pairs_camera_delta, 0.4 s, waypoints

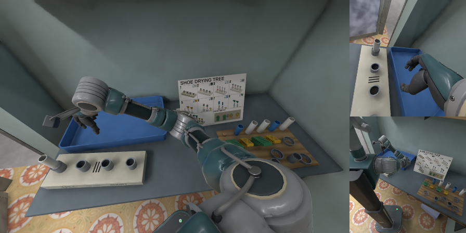R -329 45 495, -7 70 71, -86 -40 31, 47, tips 15 16 124, 24 78 125, 6 78 125, -10 40 66, -22 40 59. Base. Head -37 48. Camera 1476, 0 -66 -75

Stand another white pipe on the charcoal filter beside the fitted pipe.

position x=+151 y=-16 z=+42 rotation rx=-2.1 ry=-2.8 rz=-0.5 grip=+1 thumb thumb_x=+0 thumb_y=-1 thumb_z=+0 middle middle_x=+0 middle_y=+0 middle_z=+0 ring ring_x=+0 ring_y=+0 ring_z=+0 little little_x=+0 little_y=+0 little_z=+0 | base forward=+0 left=+0 turn_left=+0.0
